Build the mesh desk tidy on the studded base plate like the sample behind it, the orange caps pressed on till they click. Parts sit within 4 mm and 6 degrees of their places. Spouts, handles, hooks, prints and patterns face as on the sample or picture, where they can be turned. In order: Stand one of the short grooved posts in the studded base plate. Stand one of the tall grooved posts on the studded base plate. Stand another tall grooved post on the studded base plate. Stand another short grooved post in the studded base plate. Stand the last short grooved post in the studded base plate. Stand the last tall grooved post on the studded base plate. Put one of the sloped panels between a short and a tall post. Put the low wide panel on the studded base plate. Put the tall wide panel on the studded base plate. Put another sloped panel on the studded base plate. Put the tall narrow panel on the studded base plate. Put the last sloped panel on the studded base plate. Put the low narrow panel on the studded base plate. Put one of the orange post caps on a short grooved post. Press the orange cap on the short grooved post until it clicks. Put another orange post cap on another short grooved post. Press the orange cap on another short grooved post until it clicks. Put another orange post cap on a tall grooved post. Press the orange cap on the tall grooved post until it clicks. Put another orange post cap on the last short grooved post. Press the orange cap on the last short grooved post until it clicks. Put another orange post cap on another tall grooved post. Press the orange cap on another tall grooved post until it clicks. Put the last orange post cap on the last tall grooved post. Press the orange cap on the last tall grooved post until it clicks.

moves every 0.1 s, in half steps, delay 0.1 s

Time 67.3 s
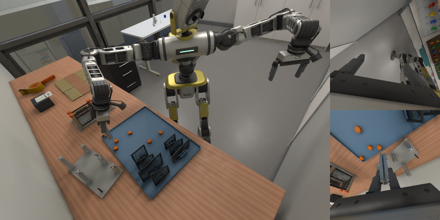C545 R409632360470594486542500409020e396579434 L626622410500600500400500497110e645581478

R420482423498468502500e516490475
R420482423498468500500
R422484425498470500500
R430490432500472502500
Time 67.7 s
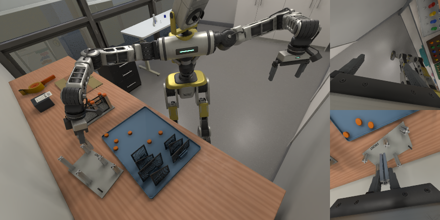C545 R391628344474594480561500421020e400578428 L626622410500600500400500497110e645580478

R439494438500476502500
R452500452498480502500
R467504463498486502500
R482506476500492500500
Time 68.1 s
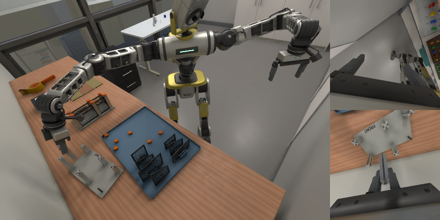C545 R378628333476594475573500431020e408580418 L626622410500600500400500497110e645580478

R493508487500496500500
hold
hold
hold
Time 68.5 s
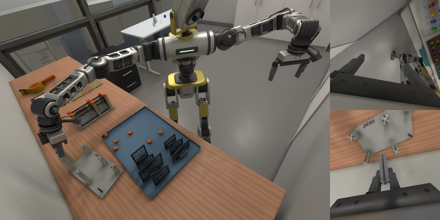C545 R377629331477594475575500433020e412582413 L626622410500600500400500497110e645580478

hold
B499500505
B499500519
R504498498 B500500537
L502500502 B501500550
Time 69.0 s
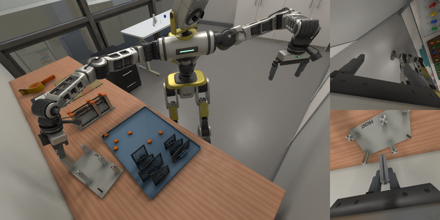C545 R380629328478594474576500435020e413582411 L628622412500600500400500495110e645580481

R504500496 B500500551
B500500542
R498500502 L500500500 B500500524
R496500502
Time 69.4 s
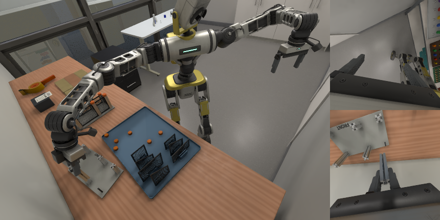C545 R404629310481594471584500446020e425582397 L636622429500600500402500481110e644580500

R494500501 L498500498
hold
hold
hold
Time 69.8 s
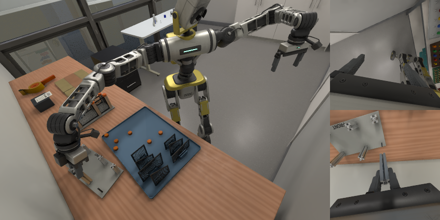C545 R405629309482594471585500447020e425582396 L637622430500600500402500480110e644580501

hold
hold
R500522500
R500546500
R498570500
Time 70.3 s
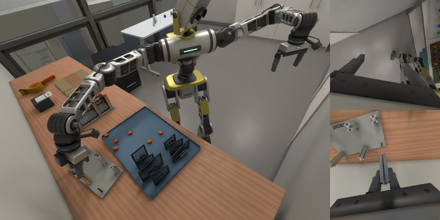C545 R405630309482594471585500447020e425582396 L637622430500600500402500480110e644580501

R498578500
R500562500500498500500
R502534500
R500512500
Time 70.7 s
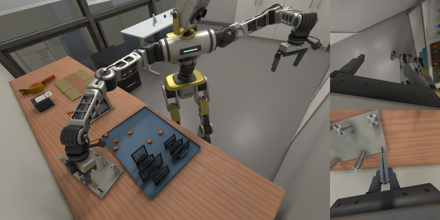C545 R405645308482594471585500448020e424589396 L637622430500600500402500480110e644580501

R500504500
hold
hold
hold
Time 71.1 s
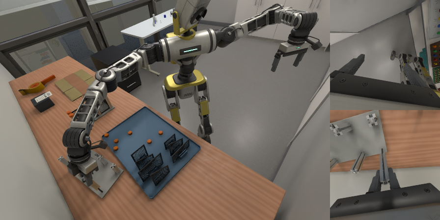C545 R405647308482594471586500448020e424590396 L637622430500600500402500480110e644580501

hold
hold
R500498498
hold
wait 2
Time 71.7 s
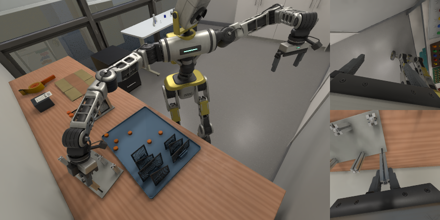C545 R405647308482594471586500448020e424590396 L637622430500600500402500480110e644580501

R498504502
R496510502
R498512502
R500510500
R500510500
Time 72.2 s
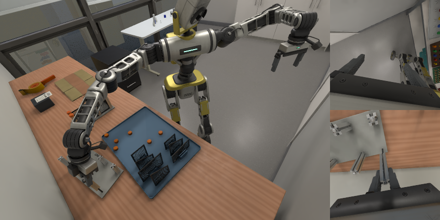C545 R405648308482594471586500448020e424590396 L637622430500600500402500480110e644580501

R500510500
R500512500
R500512500
R500512500
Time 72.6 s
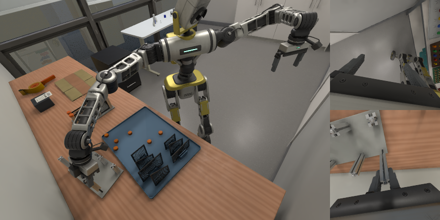C545 R405650308482594471586500448020e424591396 L637622430500600500402500480110e644580501

hold
hold
hold
R500520500
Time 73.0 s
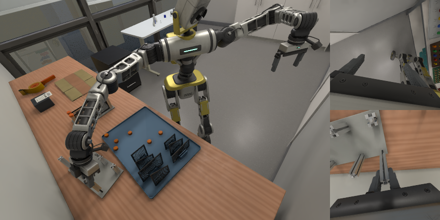C545 R405651308482594471585500448020e424592396 L637622430500600500402500480110e644580501

R500534500
R498546500
R498550500
R498544500
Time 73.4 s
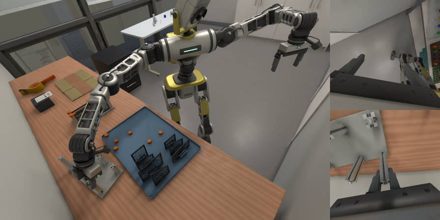C545 R405657308482594471586500448020e425594395 L637622430500600500402500480110e644580501

R500532500
R500522500
hold
hold
hold
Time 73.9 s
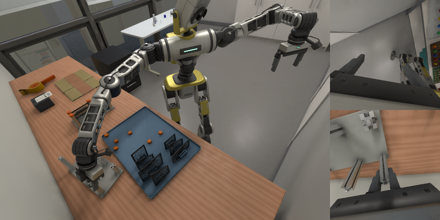C545 R405661308482594470585500448020e426597394 L637622430500600500402500480110e644580501

R500514500500500498520
hold
hold
hold
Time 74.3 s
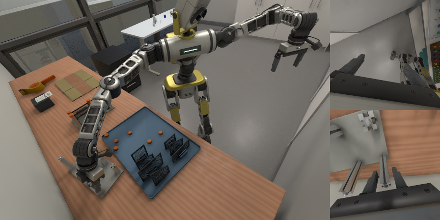C545 R405663308483594471585499448040e426598395 L637622430500600500402500480110e644580501

R500482500
R498454500
R500440504502506500500
R501450508502514500500
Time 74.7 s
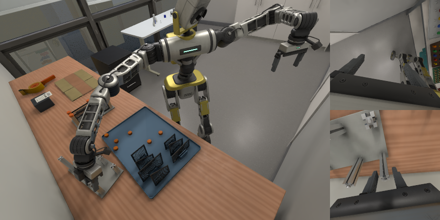C545 R405656308483594471585499448040e425595395 L637622430500600500402500480110e644580501

R501466512504522498500
R501478516504530496500
R504482518504534496500
R504486520504536496500
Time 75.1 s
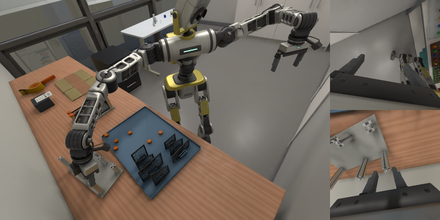C545 R405649311479595477574500433040e424591396 L637622430500600500402500480110e644580501

R504488520505538494482
R506492521505538492500
R506494523505538492500
R504494522505538494500
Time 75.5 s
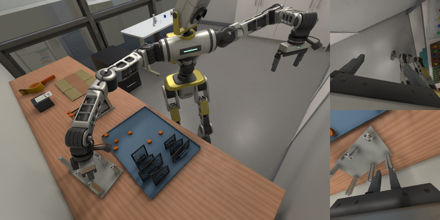C545 R406647316478597486553499415022e425589395 L637622430500600500402500480110e644580501

R504494520505538494500
R506494519503536494500
R506496519503536494500
R506496521503538492500
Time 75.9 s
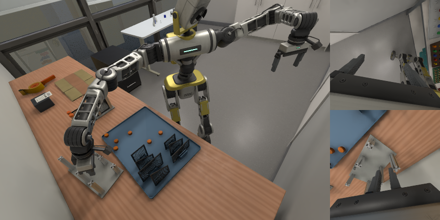C545 R407646320480598494527500404022e425588395 L637622430500600500402500480110e644580501

R506496521501538492500
R506496521501538492500
R506498521501538492500
R506498519501538494500e491490507
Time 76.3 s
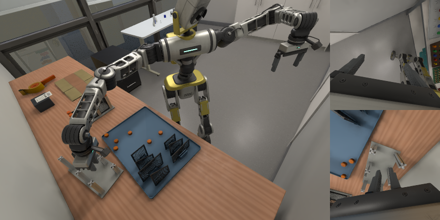C545 R409645324485599500499500400022e424587396 L637622430500600500402500480110e644580501

R506498519499538494500
R506498519499538494500
R506500521499538492500
R506498519499536492500
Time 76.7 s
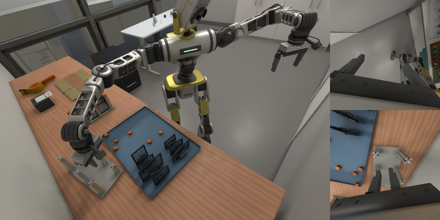C545 R410645329490599503471500404022e421586398 L637622430500600500402500480110e644580501

R507498517497536494500
R507500517497538494500
R507500517497538494500
R507500517497538494500
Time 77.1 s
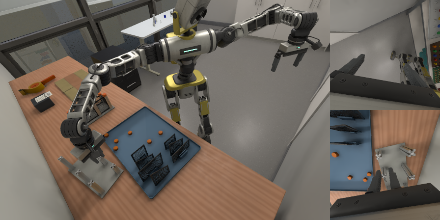C545 R411644332496600503446500416022e416585402 L637622430500600500402500480110e644580501

R507500517497538494500
R506500519494538495500
R507500517494538495500
R505500516494538495500
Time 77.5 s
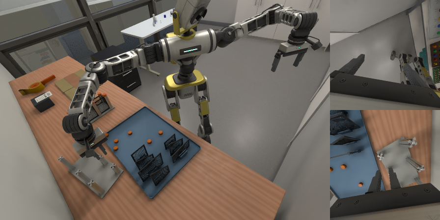C545 R413644336500600500424500435022e411585407 L637622430500600500402500480110e644580501

R507500517494538495500
R507500517494538495500
R505500516494538495500
R505500516494538497500
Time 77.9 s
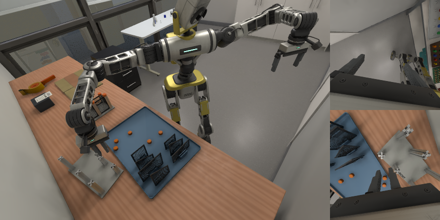C545 R414644340502600495409500458022e406586413 L637622430500600500402500480110e644580501

R505502514494538497500
R505502514494538497500
R505500516494538499500
R503500516492538499500
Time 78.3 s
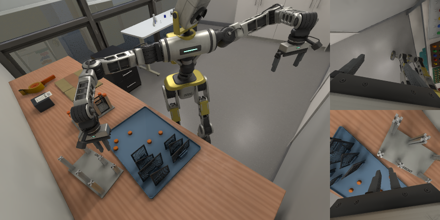C545 R415645343502599490401500486022e402587419 L637622430500600500402500480110e644580501

R503502516492538499500
R503502516494538499500
R505502516494538501500
R503502516494538501500
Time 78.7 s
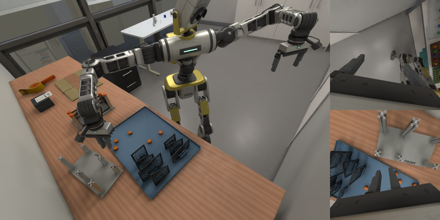C545 R416645346498599484401500514022e398589424 L637622430500600500402500480110e644580501

R503502516494538501500
R503502516494538501500
R502504518494538501500
R502504518494538503500
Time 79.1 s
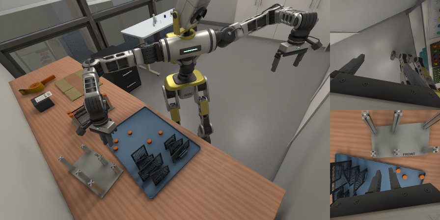C545 R417645350492598481409500541022e397590428 L637622430500600500402500480110e644580501

R500504518496538504500
R501504516496538504500
R503504516494538503500
R502504518496538504500e502496502
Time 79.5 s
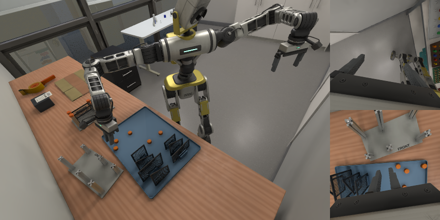C545 R417646354484597480424500565022e396591430 L637622430500600500402500480110e644580501

R502504520495538506500e502492500
R502504518495538506500
R502506518497536506500
R501506516497532506500
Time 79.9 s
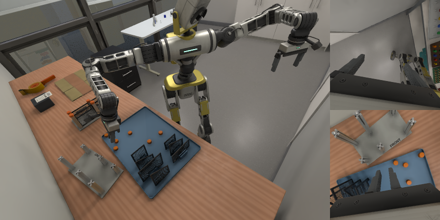C545 R417647358475595483445500584022e396590430 L637622430500600500402500480110e644580501

R501506514498526504500
R501506510498520502500
R501504506500512502500
hold
